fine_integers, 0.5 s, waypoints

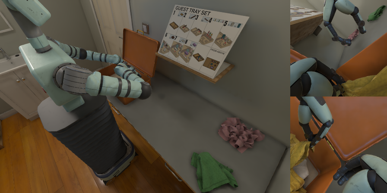R 435 -57 164, 9 -11 -99, 99 7 8, 29, tips 12 19 104, 18 60 105, 4 61 105. L 489 45 130, 16 -34 -93, -39 84 -37, 0, tips 12 -45 101, 19 -49 107, 4 -33 99. Base. Camera -32 -741 836, 43 55 -72, 74 -67 -7
43451,-5688,16350,20530,21936,-255,2910,1242,1871,10418,1774,6024,10483,370,6057,10534,48949,4507,12969,-6439,29368,-5624,0,1160,-4459,10052,1922,-4861,10690,421,-3275,9878,0,0,0

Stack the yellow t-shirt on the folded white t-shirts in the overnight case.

44007,-3554,14780,20783,20644,-1214,3506,1250,1660,10420,1774,6324,10483,370,6357,10534,48967,4583,12958,-6437,29375,-5635,0,1793,-7152,8083,1530,-1728,8957,410,-3124,9827,4,-15,1
